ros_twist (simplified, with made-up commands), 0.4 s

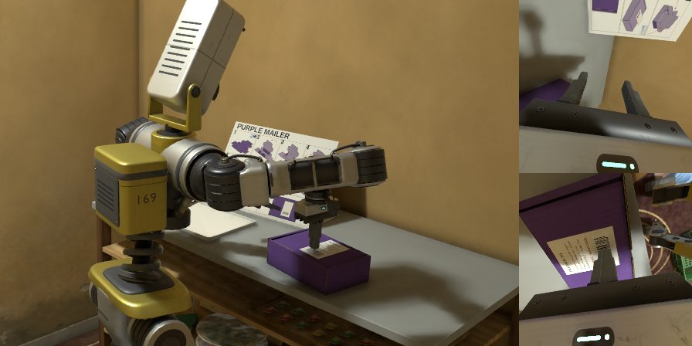R 419 -71 97, 2 1 -100, -100 -5 -2, 0. L 463 148 158, 90 4 -43, 43 3 90, 60. Base. Camera -667 -1367 768, 55 79 -28, 83 -56 5

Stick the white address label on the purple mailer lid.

right_twist: {linear: {x: -0.002, y: 0.000, z: -0.037}, angular: {x: 0.00, y: 0.00, z: 0.00}}
right_gripper: {position: 0.000}
left_twist: {linear: {x: 0.000, y: 0.000, z: 0.000}, angular: {x: 0.00, y: 0.00, z: 0.00}}
left_gripper: {position: 0.060}
cmd_vel: {linear: {x: 0.000, y: 0.000}, angular: {z: 0.000}}
